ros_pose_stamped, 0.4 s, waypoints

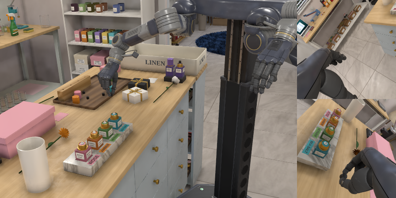R 478 -282 152, 1 1 -100, 97 26 1, 2, tips 15 34 125, 16 59 126, 7 44 65, -10 42 58, -22 41 52. L 356 401 349, 0 0 -100, -100 0 0, 96, tips 15 12 123, 21 -106 124, 4 -106 125, -13 -107 122, -28 -104 102. Base. Camera 1259 903 737, -59 -70 -40, -75 66 -3
right_pose: {position: {x: 0.4777, y: -0.2824, z: 0.1523}, orientation: {x: 0.608, y: 0.794, z: 0.006, w: 0.004}}
right_gripper: {position: 0.0023}
right_thumb: {thumb_x: 0.0147, thumb_y: 0.0343, thumb_z: 0.1248}
right_index: {index_x: 0.0155, index_y: 0.0591, index_z: 0.1262}
right_middle: {middle_x: 0.0065, middle_y: 0.0441, middle_z: 0.0646}
right_ring: {ring_x: -0.0096, ring_y: 0.0415, ring_z: 0.0576}
right_little: {little_x: -0.0218, little_y: 0.0414, little_z: 0.0522}
left_pose: {position: {x: 0.3558, y: 0.4013, z: 0.3495}, orientation: {x: 0.707, y: -0.707, z: 0.000, w: 0.002}}
left_gripper: {position: 0.0960}
left_thumb: {thumb_x: 0.0151, thumb_y: 0.0120, thumb_z: 0.1231}
left_index: {index_x: 0.0211, index_y: -0.1057, index_z: 0.1242}
left_middle: {middle_x: 0.0040, middle_y: -0.1062, middle_z: 0.1253}
left_ring: {ring_x: -0.0125, ring_y: -0.1069, ring_z: 0.1215}
left_little: {little_x: -0.0281, little_y: -0.1044, little_z: 0.1022}
base: {forward: 0.0000, left: 0.0000, turn_left: 0.000}

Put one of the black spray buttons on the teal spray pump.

right_pose: {position: {x: 0.5323, y: -0.1904, z: 0.1440}, orientation: {x: 0.627, y: 0.779, z: 0.008, w: 0.007}}
right_gripper: {position: 0.0005}
right_thumb: {thumb_x: 0.0161, thumb_y: 0.0435, thumb_z: 0.1227}
right_index: {index_x: 0.0176, index_y: 0.0501, index_z: 0.1236}
right_middle: {middle_x: 0.0064, middle_y: 0.0440, middle_z: 0.0644}
right_ring: {ring_x: -0.0097, ring_y: 0.0417, ring_z: 0.0575}
right_little: {little_x: -0.0213, little_y: 0.0407, little_z: 0.0529}
left_pose: {position: {x: 0.3558, y: 0.4011, z: 0.3494}, orientation: {x: 0.707, y: -0.707, z: 0.000, w: 0.002}}
